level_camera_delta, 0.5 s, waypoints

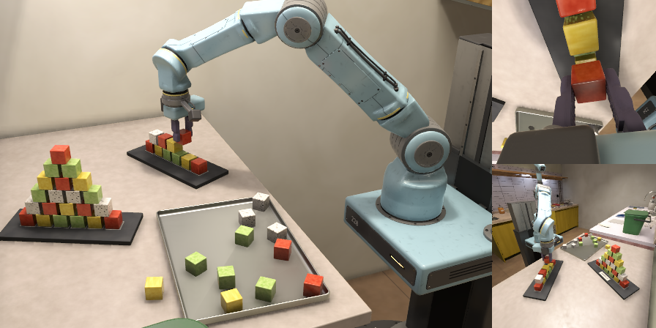R -171 565 1284, 0 100 0, 68 0 73, 30. Base. Camera 1543, 0 45 89, 100 0 0

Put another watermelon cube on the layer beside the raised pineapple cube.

R500530500500500500499
